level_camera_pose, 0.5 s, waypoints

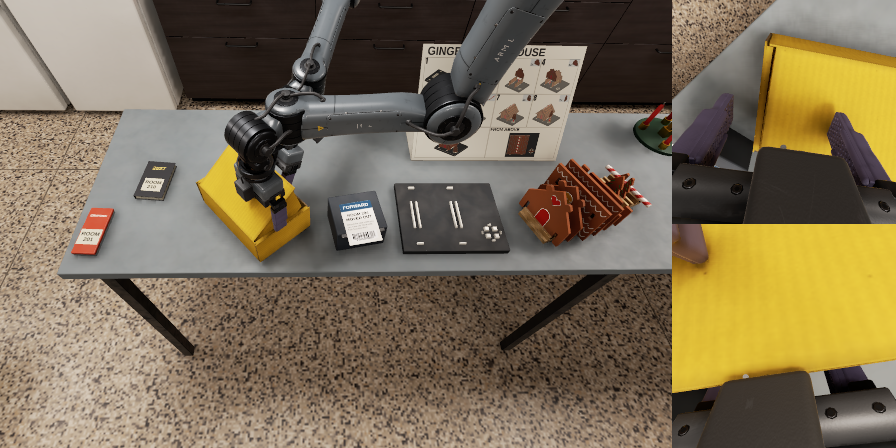R -130 739 602, -27 93 -25, -68 0 73, 62. L -131 680 485, -1 100 0, -68 -1 73, 94. Base. Camera 1678, 3 83 55, 100 -3 0
R467685401473593475432500573062 L467670371499600500432499573094 B500500500

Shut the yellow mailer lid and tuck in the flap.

R472678404473593474432500573062 L470674373500600500432500573094
